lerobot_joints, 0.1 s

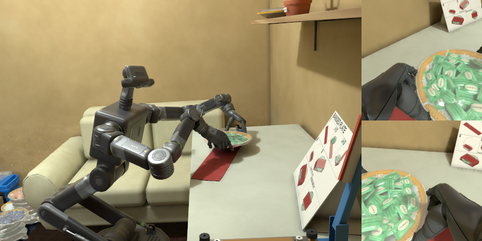R joints 93 24 -64 111 -134 90 -82, 575 11 48, 10 46 -89, 97 -23 -1, 66, tips 13 -10 122, 15 99 126, 6 43 75, -10 40 66, -21 39 60. L joints 85 53 -50 95 85 -67 32, 618 210 48, -9 -47 -88, -98 21 -1, 67, tips 12 11 122, 15 -99 125, 6 -44 74, -10 -40 67, -21 -39 59. Torso joints 107. Base. Camera 860 -1554 603, -28 93 -25, 96 27 -7
{"right_j1.pos": 93.3, "right_j2.pos": 24.3, "right_j3.pos": -64.2, "right_j4.pos": 110.9, "right_j5.pos": -134.2, "right_j6.pos": 89.6, "right_j7.pos": -82.5, "right_grip.pos": 68, "right_thumb_x.pos": 13.1, "right_thumb_y.pos": -9.5, "right_thumb_z.pos": 121.9, "right_index_x.pos": 15.2, "right_index_y.pos": 98.7, "right_index_z.pos": 125.9, "right_middle_x.pos": 5.9, "right_middle_y.pos": 43.4, "right_middle_z.pos": 74.6, "right_ring_x.pos": -10.2, "right_ring_y.pos": 39.8, "right_ring_z.pos": 66.2, "right_little_x.pos": -21.5, "right_little_y.pos": 39.1, "right_little_z.pos": 59.6, "left_j1.pos": 85.4, "left_j2.pos": 53.4, "left_j3.pos": -50.0, "left_j4.pos": 94.8, "left_j5.pos": 85.4, "left_j6.pos": -67.5, "left_j7.pos": 32.0, "left_grip.pos": 70, "left_thumb_x.pos": 11.9, "left_thumb_y.pos": 10.7, "left_thumb_z.pos": 122.1, "left_index_x.pos": 15.2, "left_index_y.pos": -99.2, "left_index_z.pos": 125.2, "left_middle_x.pos": 5.9, "left_middle_y.pos": -43.6, "left_middle_z.pos": 74.3, "left_ring_x.pos": -9.9, "left_ring_y.pos": -40.3, "left_ring_z.pos": 66.7, "left_little_x.pos": -20.9, "left_little_y.pos": -38.8, "left_little_z.pos": 59.2, "t1.pos": 107.4, "forward.pos": 0.0, "left.pos": 0.0, "turn_left.pos": 0.0}

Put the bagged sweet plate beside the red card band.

{"right_j1.pos": 94.7, "right_j2.pos": 16.2, "right_j3.pos": -66.9, "right_j4.pos": 105.6, "right_j5.pos": -136.6, "right_j6.pos": 89.3, "right_j7.pos": -80.5, "right_grip.pos": 63, "right_thumb_x.pos": 19.1, "right_thumb_y.pos": -8.6, "right_thumb_z.pos": 122.2, "right_index_x.pos": 17.7, "right_index_y.pos": 91.7, "right_index_z.pos": 127.8, "right_middle_x.pos": 6.0, "right_middle_y.pos": 43.4, "right_middle_z.pos": 74.5, "right_ring_x.pos": -10.3, "right_ring_y.pos": 40.2, "right_ring_z.pos": 66.0, "right_little_x.pos": -20.6, "right_little_y.pos": 39.2, "right_little_z.pos": 59.5, "left_j1.pos": 83.3, "left_j2.pos": 58.1, "left_j3.pos": -47.7, "left_j4.pos": 93.2, "left_j5.pos": 89.7, "left_j6.pos": -68.1, "left_j7.pos": 26.2, "left_grip.pos": 54, "left_thumb_x.pos": 18.3, "left_thumb_y.pos": 7.7, "left_thumb_z.pos": 122.9, "left_index_x.pos": 18.9, "left_index_y.pos": -91.4, "left_index_z.pos": 127.1, "left_middle_x.pos": 6.0, "left_middle_y.pos": -43.1, "left_middle_z.pos": 74.4, "left_ring_x.pos": -10.0, "left_ring_y.pos": -40.7, "left_ring_z.pos": 65.7, "left_little_x.pos": -20.6, "left_little_y.pos": -38.8, "left_little_z.pos": 59.2, "t1.pos": 107.5, "forward.pos": -0.1, "left.pos": 0.1, "turn_left.pos": 0.0}
